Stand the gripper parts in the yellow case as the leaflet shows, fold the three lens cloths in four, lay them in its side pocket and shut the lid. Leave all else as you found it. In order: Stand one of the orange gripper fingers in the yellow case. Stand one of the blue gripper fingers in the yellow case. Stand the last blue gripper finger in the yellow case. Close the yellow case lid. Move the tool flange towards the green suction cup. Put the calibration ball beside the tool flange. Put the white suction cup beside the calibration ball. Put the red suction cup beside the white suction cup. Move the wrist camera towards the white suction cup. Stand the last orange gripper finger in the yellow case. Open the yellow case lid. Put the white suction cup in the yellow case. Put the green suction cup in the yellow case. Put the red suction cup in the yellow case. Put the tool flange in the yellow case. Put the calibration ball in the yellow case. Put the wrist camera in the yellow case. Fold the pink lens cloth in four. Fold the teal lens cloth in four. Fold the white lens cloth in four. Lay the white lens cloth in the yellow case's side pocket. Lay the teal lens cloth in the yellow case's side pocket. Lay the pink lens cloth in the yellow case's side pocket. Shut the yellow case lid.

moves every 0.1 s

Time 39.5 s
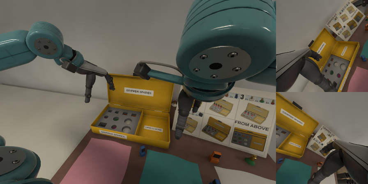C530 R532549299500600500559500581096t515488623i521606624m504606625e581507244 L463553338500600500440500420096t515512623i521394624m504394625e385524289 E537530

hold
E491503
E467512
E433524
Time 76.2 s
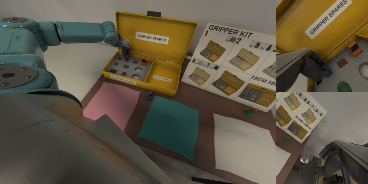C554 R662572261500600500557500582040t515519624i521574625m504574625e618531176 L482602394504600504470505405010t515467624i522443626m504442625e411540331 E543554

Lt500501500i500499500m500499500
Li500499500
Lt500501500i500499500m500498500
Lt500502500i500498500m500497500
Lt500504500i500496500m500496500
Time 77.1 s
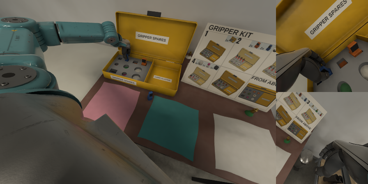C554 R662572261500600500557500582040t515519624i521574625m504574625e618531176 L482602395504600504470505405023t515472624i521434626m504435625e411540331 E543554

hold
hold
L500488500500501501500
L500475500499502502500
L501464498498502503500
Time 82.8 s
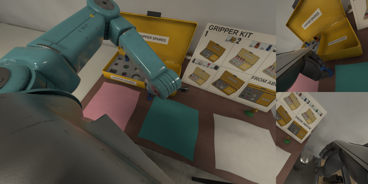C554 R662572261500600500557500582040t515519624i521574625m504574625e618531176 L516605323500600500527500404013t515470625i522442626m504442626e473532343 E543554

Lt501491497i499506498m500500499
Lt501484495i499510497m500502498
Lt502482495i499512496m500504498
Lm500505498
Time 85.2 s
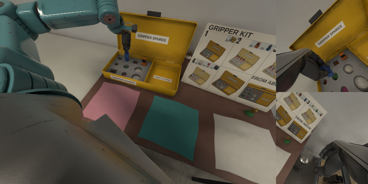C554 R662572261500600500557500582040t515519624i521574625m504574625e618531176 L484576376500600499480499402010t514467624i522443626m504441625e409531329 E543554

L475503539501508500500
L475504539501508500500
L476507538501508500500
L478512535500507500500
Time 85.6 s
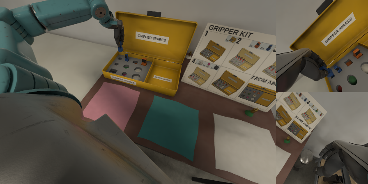C554 R662572261500600500557500582040t515519624i521574625m504574625e618531176 L473579392500600500469500405010t514467624i522443626m504441625e406534327 E543554

L485521526500504500500
L493529516501502500500
L498527508
L500520504
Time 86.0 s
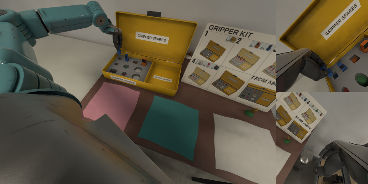C554 R662572261500600500557500582040t515519624i521574625m504574625e618531176 L470590398500600500466500406010t514467624i522443626m504441625e407535327 E543554

L500511502
hold
hold
hold
Lt504484495i499513495
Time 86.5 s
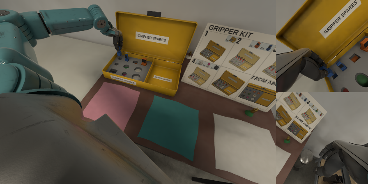C554 R662572261500600500557500582040t515519624i521574625m504574625e618531176 L470591399500600500466500406010t514467624i522443626m504441625e407535328 E543554

hold
hold
hold
Lt503486496i498511496
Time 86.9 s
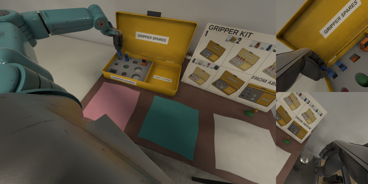C554 R662572261500600500557500582040t515519624i521574625m504574625e618531176 L470591399500600500466500406010t515467624i522443626m504442625e407535328 E543554

L500503500500499500500t502489497i498510497m501503499
L500509500501496499500
L500514499502494498500
L499516499502493498500i499509496
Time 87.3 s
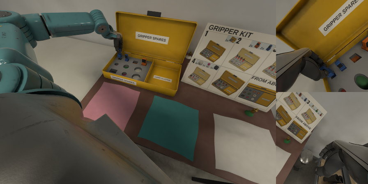C554 R662572261500600500557500582040t515519624i521574625m504574625e618531176 L470596399502600502472502404010t515467625i522443626m504441625e407535328 E543554

L499513500502494498500
hold
hold
hold
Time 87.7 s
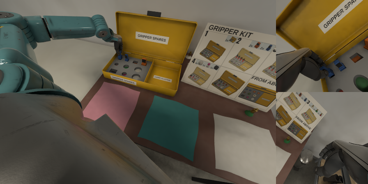C554 R662572261500600500557500582040t515519624i521574625m504574625e618531176 L470598399503600504476504403010t515467625i522443626m504441625e407536328 E543554

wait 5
L499501500
L498502500
L498503500
L498505500t502486496i499510497
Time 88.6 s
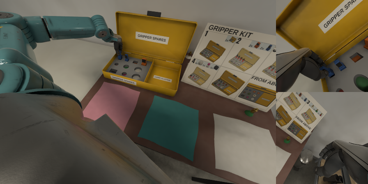C554 R662572261500600500557500582040t515519624i521574625m504574625e618531176 L470598399503600504476504403010t515467625i522443626m504442625e407536328 E543554

L499506500t503484495i499511496m500504498
L499500500t503483494i499512496
hold
hold
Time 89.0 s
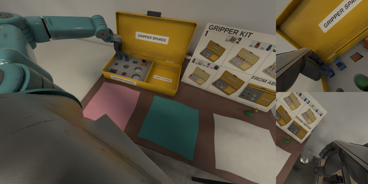C554 R662572261500600500557500582040t515519624i521574625m504574625e618531176 L469598399503600504476504403009t516467624i522443626m504442625e407536327 E543554

Lt502484495i498513495
hold
hold
Lt502489497i499510497m500503499
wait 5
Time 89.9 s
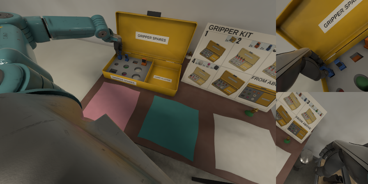C554 R662572261500600500557500582040t515519624i521574625m504574625e618531176 L469598399503600504476504403010t515467625i522443626m504442625e407536327 E543554

L500502499499500501500
hold
L499504499t502487496i499510496
L499505499t502486495i499511495
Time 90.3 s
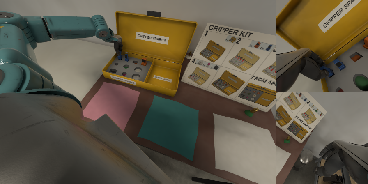C554 R662572261500600500557500582040t515519624i521574625m504574625e618531176 L470598399502600503476504403010t515467624i522443626m504442625e407536328 E543554

L500500500t502484495i498512495m501504499
Lt502484495i498513495m501504498
L500499501
hold
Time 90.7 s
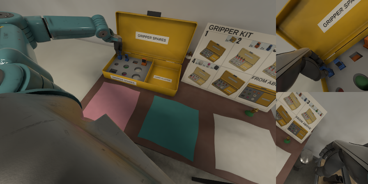C554 R662572261500600500557500582040t515519624i521574625m504574625e618531176 L469598398502600503476503403010t515467624i521443626m504442625e407536328 E543554

hold
hold
Lt502485496i499511496m500504499
Lt502488497i500509497m500503499
L499500500
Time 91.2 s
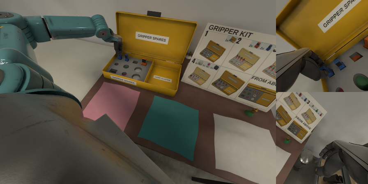C554 R662572261500600500557500582040t515519624i521574625m504574625e618531176 L469598398502600503476503403010t515467625i521443626m504441625e407536328 E543554

hold
hold
hold
L501500499
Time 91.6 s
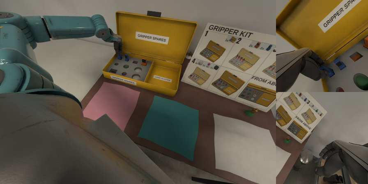C554 R662572261500600500557500582040t515519624i521574625m504574625e618531176 L469598398502600503476503403010t515467625i522443626m504441625e407536328 E543554

hold
L501500499
hold
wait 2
L500501500
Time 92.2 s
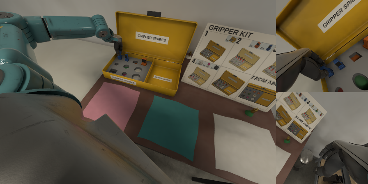C554 R662572261500600500557500582040t515519624i521574625m504574625e618531176 L470598398502600503476503403010t515467625i522443626m504441625e407536328 E543554

L500502500
L500503500
L500503500
L500503500
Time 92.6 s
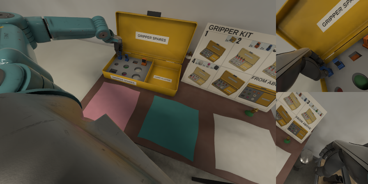C554 R662572261500600500557500582040t515519624i521574625m504574625e618531176 L470599398502600503476503403010t515467625i522443626m504441625e407536328 E543554

L500503500
L500504500
L500504500
L500503500
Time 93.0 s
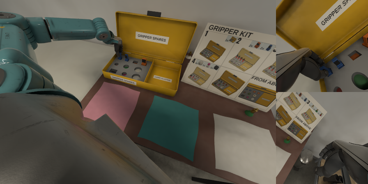C554 R662572261500600500557500582040t515519624i521574625m504574625e618531176 L470601398502600503476503403010t515467625i522443626m504441625e407536328 E543554

L500503500
L500503500
L500503500
L500503500
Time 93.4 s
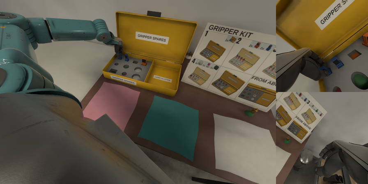C554 R662572261500600500557500582040t515519624i521574625m504574625e618531176 L470602398502600503476503403010t515467625i522443626m504441625e407536328 E543554

L500504500
L500505500
L500500500t502487496i498511496m500504498
Lt502486496
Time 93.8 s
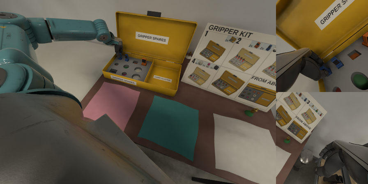C554 R662572261500600500557500582040t515519624i521574625m504574625e618531176 L470602398502600503476503403010t515467625i521443626m504442625e408536328 E543554

hold
hold
hold
hold
Lt502489497i500509497m500503499
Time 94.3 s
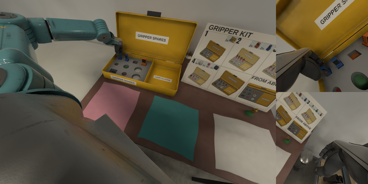C554 R662572261500600500557500582040t515519624i521574625m504574625e618531176 L470602398502600503476503403010t515467625i521443626m504442625e408536328 E543554

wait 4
Lt501491498i499507498m501502499
Lt500497499i500502499m500501499
Lt500501500i500499500m500499500
Lt500501500i500499500m500499500
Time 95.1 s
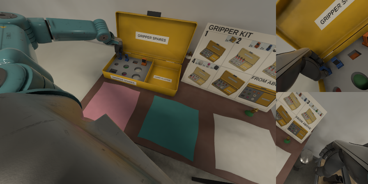C554 R662572261500600500557500582040t515519624i521574625m504574625e618531176 L470602398502600503476503403013t515468625i521441626m504440625e408536328 E543554

Lt500502500i500498500m500498500
Lt500502500i500498500m500497500
Lt500505500i500493500m500494500
Lt500503499i500493499m500496500
